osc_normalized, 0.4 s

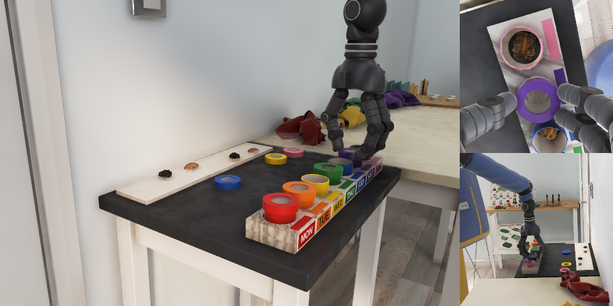R 625 -94 70, 0 0 -100, -100 -5 0, 43, tips 0 -33 176, 15 32 177, -15 32 178. Camera 122 525 274, 81 -51 -28, -53 -85 1

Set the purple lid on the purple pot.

[-0.002, 0.008, -0.001, 0.000, 0.000, 0.000, 0.63, 0.000, -0.042, 0.012, 0.000, 0.025, 0.003, 0.000, 0.025, 0.003]
